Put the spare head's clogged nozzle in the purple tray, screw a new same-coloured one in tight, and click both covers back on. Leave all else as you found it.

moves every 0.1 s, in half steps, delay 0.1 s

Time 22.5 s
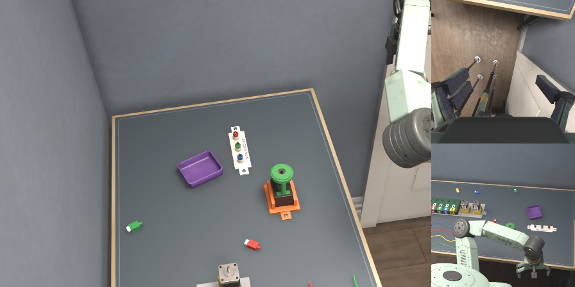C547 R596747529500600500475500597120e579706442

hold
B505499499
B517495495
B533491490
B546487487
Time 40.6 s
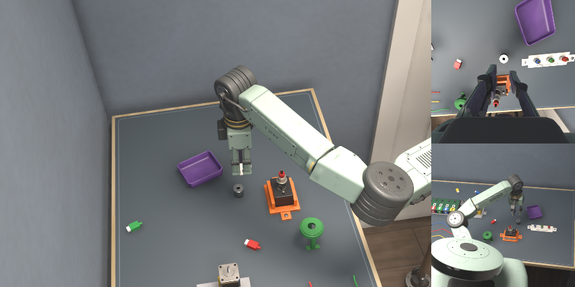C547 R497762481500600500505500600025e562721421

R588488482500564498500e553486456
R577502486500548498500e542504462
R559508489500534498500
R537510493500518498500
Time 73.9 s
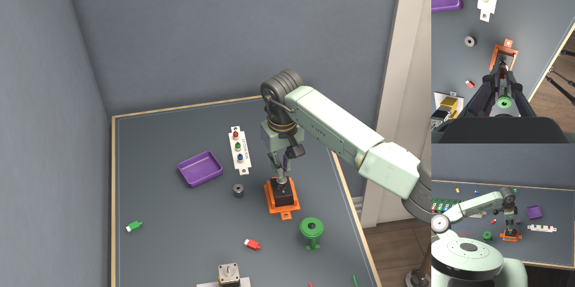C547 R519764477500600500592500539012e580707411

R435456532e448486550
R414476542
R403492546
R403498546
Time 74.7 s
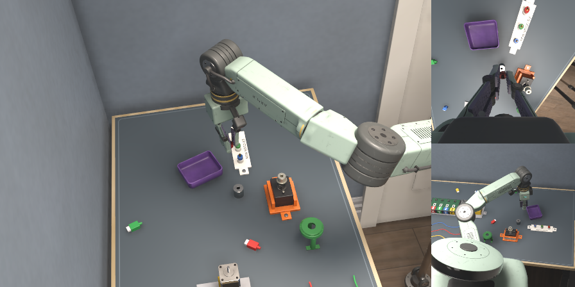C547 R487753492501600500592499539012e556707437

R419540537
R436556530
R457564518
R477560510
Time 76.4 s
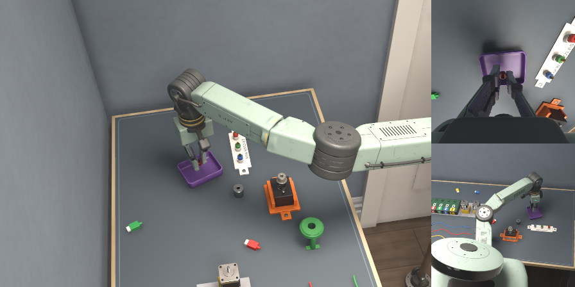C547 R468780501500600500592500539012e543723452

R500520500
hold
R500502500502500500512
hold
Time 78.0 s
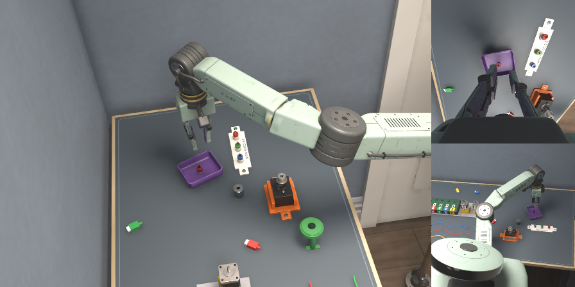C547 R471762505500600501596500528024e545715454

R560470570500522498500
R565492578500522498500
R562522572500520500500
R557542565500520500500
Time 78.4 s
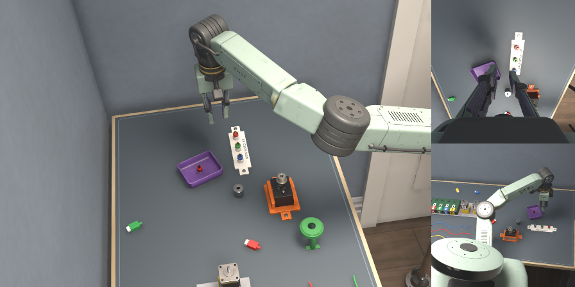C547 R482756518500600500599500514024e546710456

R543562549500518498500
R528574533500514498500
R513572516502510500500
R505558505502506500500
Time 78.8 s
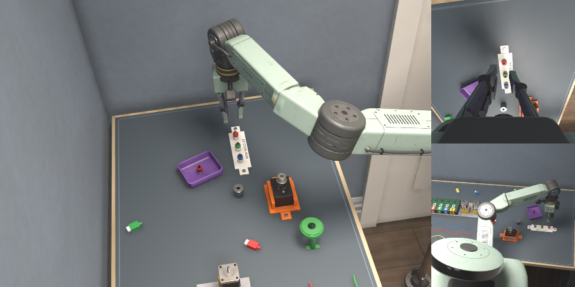C547 R491770529500600499600500501024e545714457

R500540500
R500526500
R500514500
hold
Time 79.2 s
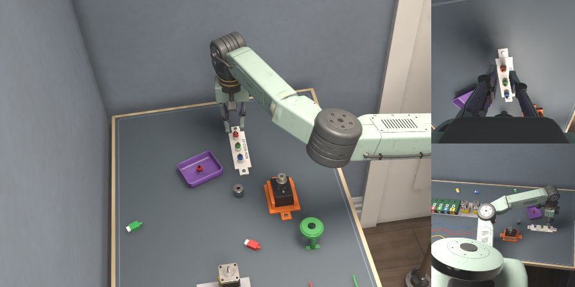C547 R492778530500600500600500499024e543718456

hold
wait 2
R502512500
R502524500
R502532500
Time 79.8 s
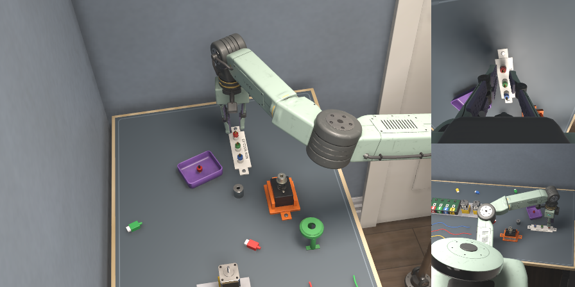C547 R492779530500600500600500499024e543718456

R500532500
R500526498
R500518500
R500508500
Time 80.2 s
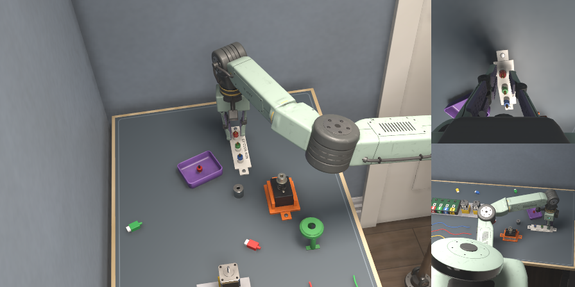C547 R492785530500600500600500499024e543721455

hold
hold
R500500500500500500476
hold
hold
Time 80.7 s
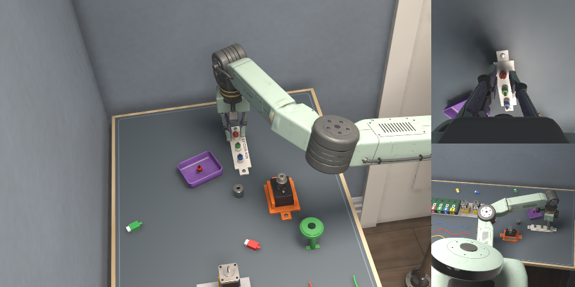C547 R492786530500600500600500499024e543722455

hold
hold
hold
hold
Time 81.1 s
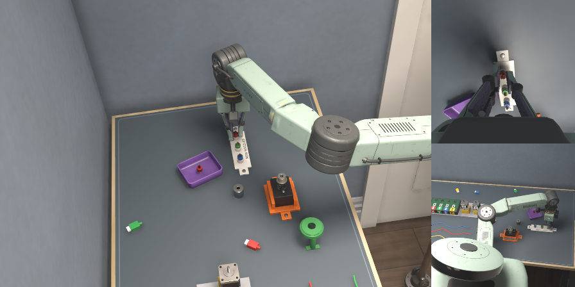C547 R492786530500600500600500499012e543722455

hold
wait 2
R500482500
R500462500
R502434498500496500500
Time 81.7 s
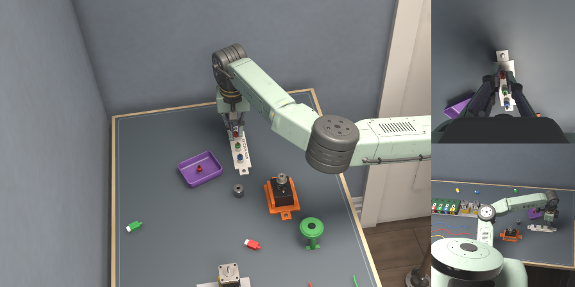C547 R492785530500600500600500499012e543721455

R504416489500492500500
R515408469500490500500
R527418446500488500500
R539438424500486500500
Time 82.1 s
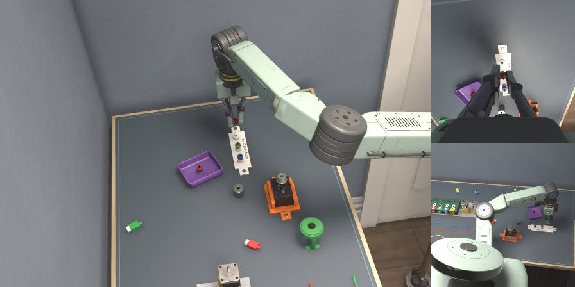C547 R493769527500600500600500504012e546713453

R545460411500486498500
R548480404500486498500
R551490399500484498500
R551496399500484498500e564494413
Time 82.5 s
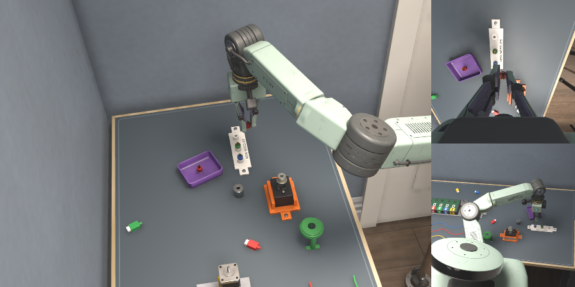C547 R501760513499600501599501512012e556706437

R551500399500486498500e565500419
R548502404499488496500e566502427
R545502411500488498500e567502435
R539506424498490498500
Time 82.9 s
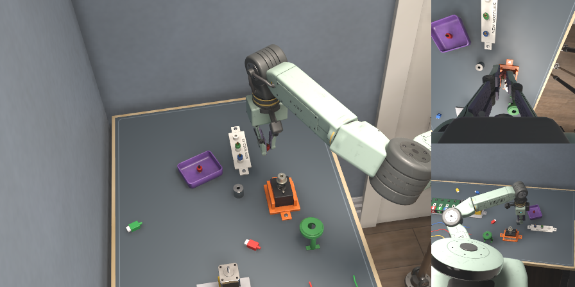C547 R511759492499600501597501523012e571705420

R532512439498494498500
R518518464500496498500
R506520487
R502514498
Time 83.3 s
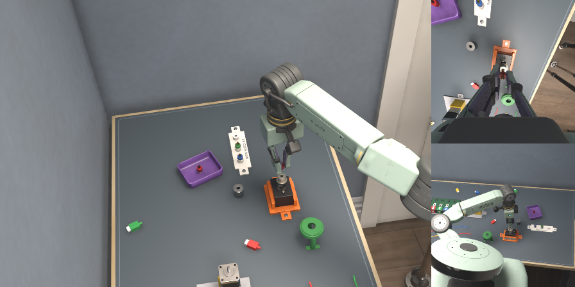C547 R519761477500600500596500529012e581706411

hold
R500500500
hold
R498502500
R500510500
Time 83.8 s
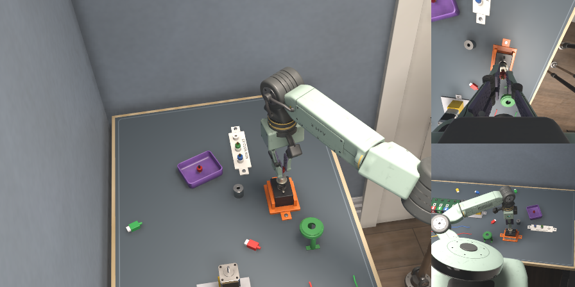C547 R519762477500600500596500529012e581707411

R500518500
R500518500
R498514500
R500508500
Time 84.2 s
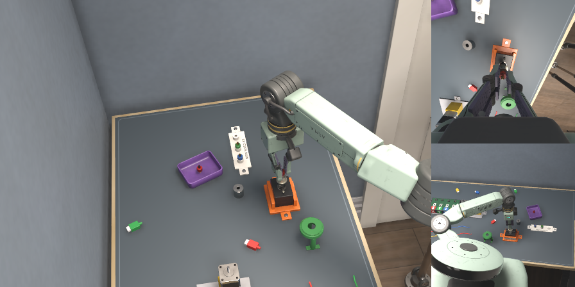C547 R519765477500600500596500529012e581708411

hold
hold
R500502500500528500500
R498502498498556500500
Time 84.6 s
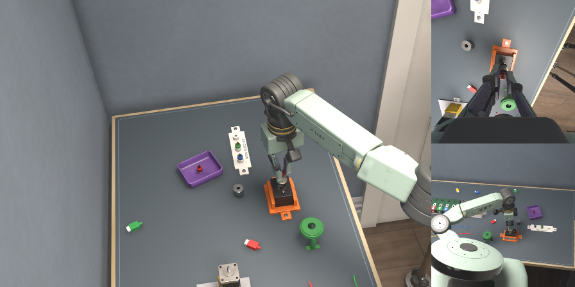C547 R519766477500600500596500529012e580708411

R498502498500582500500
R498502498500602500500
R498502498500612500500e486544490
R498502498500614500500
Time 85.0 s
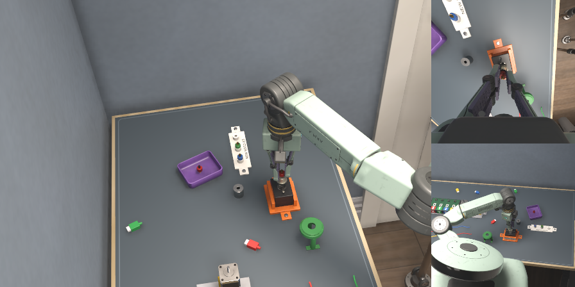C547 R519766477500600500597500477012e578713410

R498502498500612500500
R498502498500614500500
R498502498500612500500e500508498
R498502498500614500500
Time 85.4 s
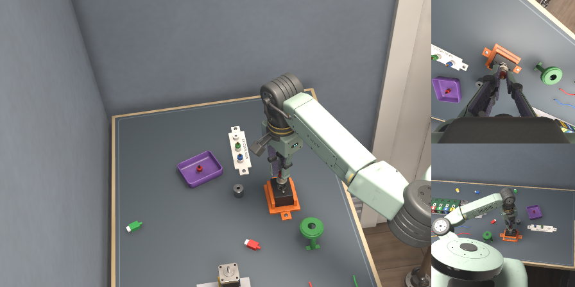C547 R519766477500600500551500414012e576721409

R498502498500612500500e502498500
R498502500500612500500e502494500
R498502500500612500500
R498502500500614500500e500498500
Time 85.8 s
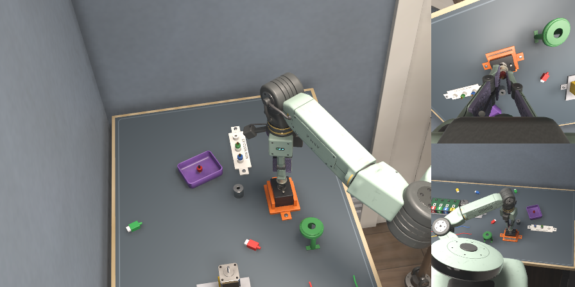C547 R519766477500600500475500403012e576720409

R498502500500612500500
R498502500500614500500e498504500
R498502500500614500500e502492502
R498502500500612500500
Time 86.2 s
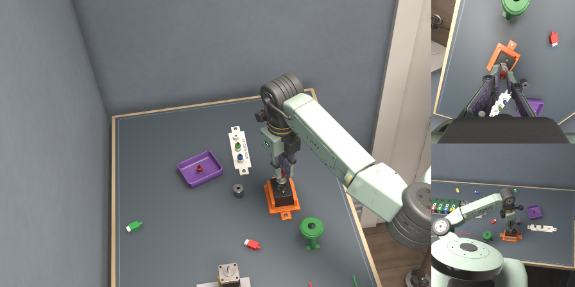C547 R519766477500600500413500451012e575721409

R498502500500610500500e500500500
R498502500500612500500e500500500
R500502500500610500500
R500502500500614500500e498504500
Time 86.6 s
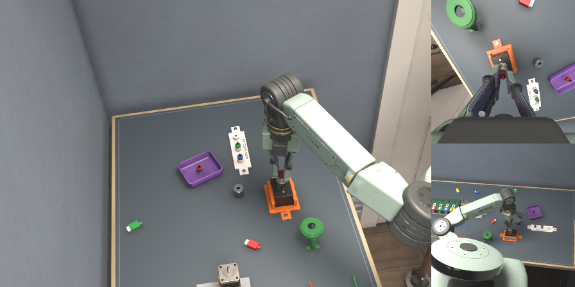C547 R519766477500600500402500518012e576721409

R500502500500612500500e500496502
R500502500500610500500
R500502500498612500500e500496502
R500502500498612500500e500494502
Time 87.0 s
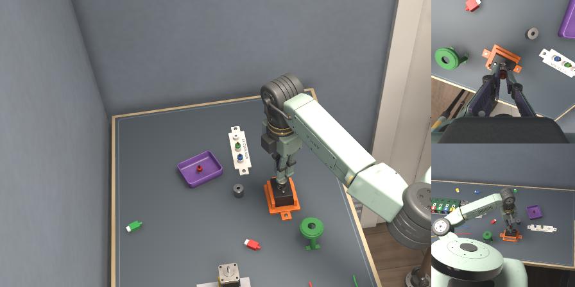C547 R519766477500600500454500589012e575722408

R500502500500610500500
R500502500500608498500
R500502500500594500500
R500502498500576500500
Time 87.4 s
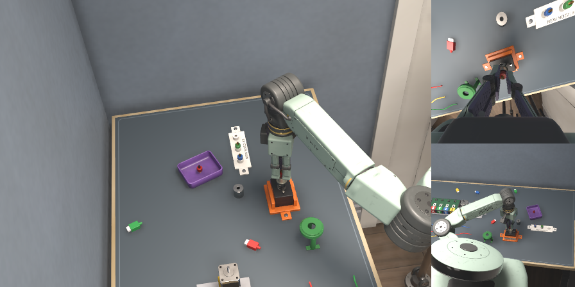C547 R519766477500600500529500596012e575724408

R498502498498542500500
hold
R498502500500502500500
hold
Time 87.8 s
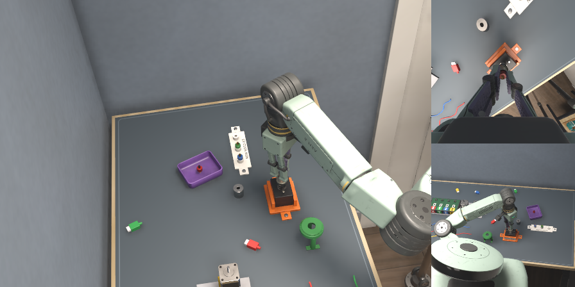C547 R519766477500600500561500579012e573727409

hold
R500500500500500500500
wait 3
R498502500500498500510
R498502500500492500509
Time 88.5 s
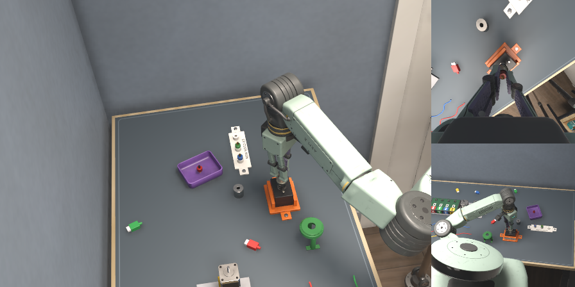C547 R519766477500600500561500579012e573727409

R498502500500468500500e514460499
R500500500500442500500
R500498498500416502500e519450503
R500500500500398500500
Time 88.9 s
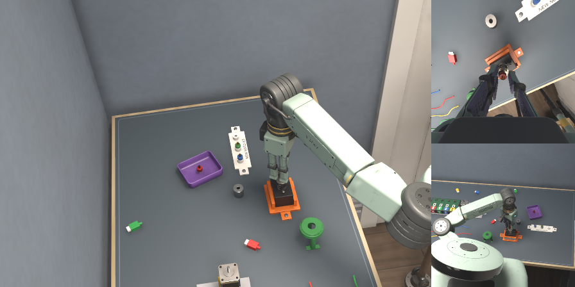C547 R519767477500600500536500593021e575721409

R500500498500388500500e511472502
R500498500500384500500
R500500500500386500500
R498500500500384500500e511474504
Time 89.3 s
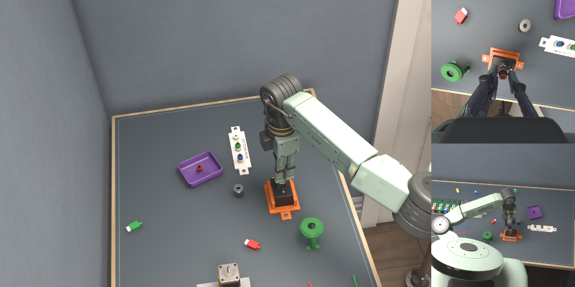C547 R519767477500600500469500595021e578715409

R500500498500384502500e506492501
R500498498500382502500e501508496
R500498500500384500500
R500500500500384500500e498504498
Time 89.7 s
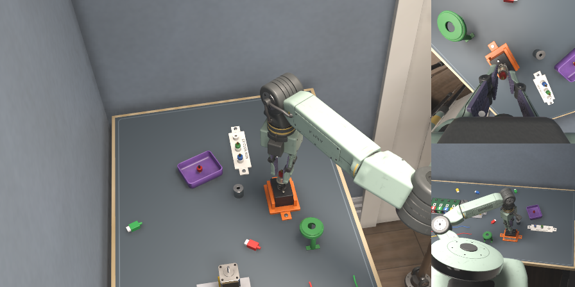C547 R519766477500600500405500532021e579712410

R500500500500386500500
R500502500500384500500e502502498
R500500500500386502500e502500500
R500500500500384502500e499510496
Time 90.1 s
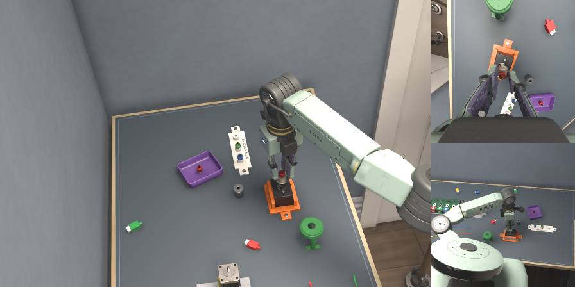C547 R519766477500600500412500452021e579711410

R500498498500386500500e500504498
R500500500500382500500e502496500
R500500500500384500500e500500500
R502500500500386500500e502498500
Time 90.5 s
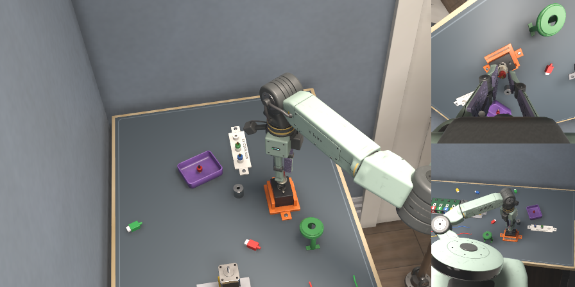C547 R519766477500600500476499403021e579711410

R502500500500386500500e500506498
R500500500500384500500
R500500502500386500500e500504498
R500498500500390500500e500500500
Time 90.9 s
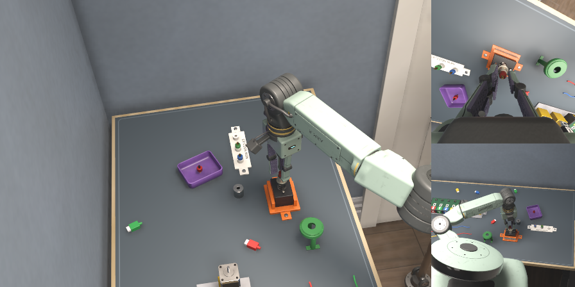C547 R519766477500600500555500416021e579711410

R500500500500404500500e497510496
R500500500500422502479e497510496
R500500502500458500500
R500500500500490500500
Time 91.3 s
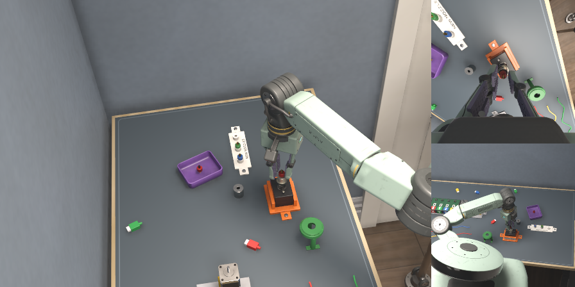C547 R519766477500600500593500464021e579713410

R500500500500524500500
R500500500500552500500
R500500498500580500500
R500502500500598500500e487536496
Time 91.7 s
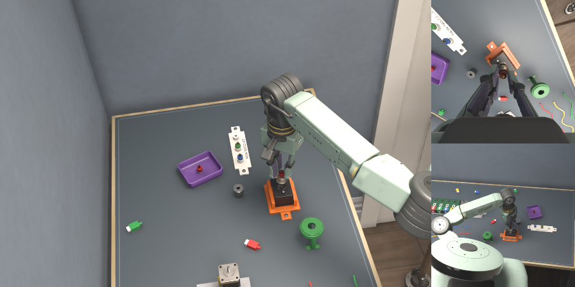C547 R519766477500600500583500444015e578714409

R500500500500606500500
R500500500500608500500
R498500500500606500500e498504500
R498500500500606500500
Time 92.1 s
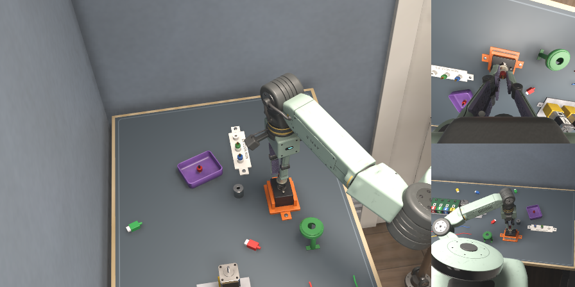C547 R519766477500600500522500402012e576721408

R498500500500608500500e502496500
R498500500500608500500e502494500
R498500500500610500500
R498500500500610500500e502496500
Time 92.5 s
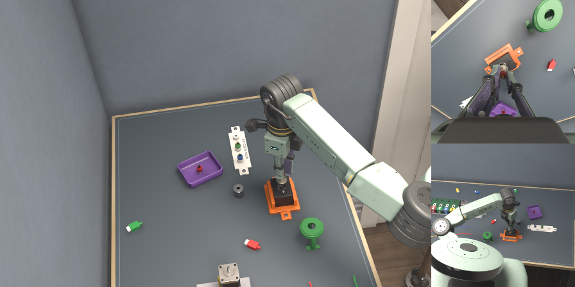C547 R519766477500600500448500415012e576721409

R498500500500606500500
R498500500500608500500e498508498
R498500500500608500500e502496500
R500500500500606500500e502494500
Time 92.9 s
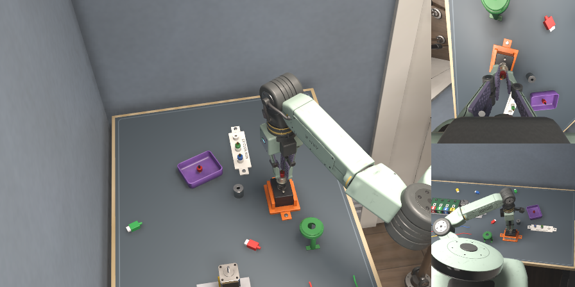C547 R519766477500600500406500467012e575722409

R498500500500608500500e500500500
R498500500500608500500e502494500
R498500500500608500500
R500500500500608500500e502496500
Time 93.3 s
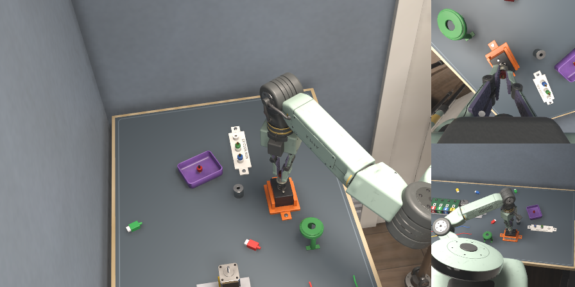C547 R519766477500600500414500550012e576721409

R500500500500606500500e504494499
R500500500500606500500
R498500500500610500500e500500500
R498500498500610500500e502494500
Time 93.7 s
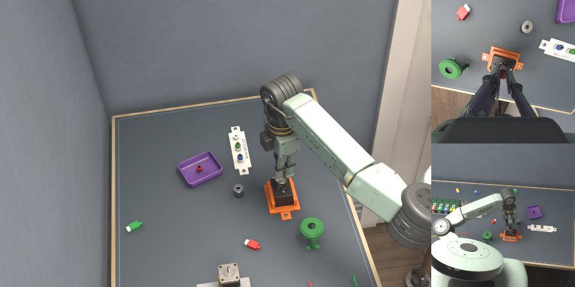C547 R519766477500600500472500596012e575722409

R498500498500608500500
R498500498500606500500
R498500500500590500500
R498500500500570502500
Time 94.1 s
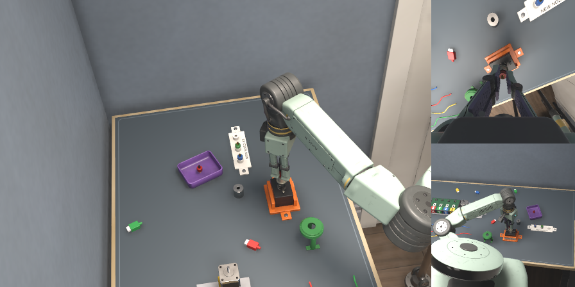C547 R519766477501600500546500589012e575724409

R498500500500540502500
hold
R498500500500502500500
hold
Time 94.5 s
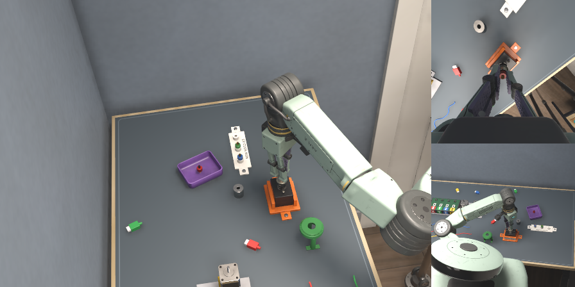C547 R519766477500600500567500574012e574727409

R500500500500500500500
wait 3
R498500500500498500510
R498500500500492500509
R498500500500472502500
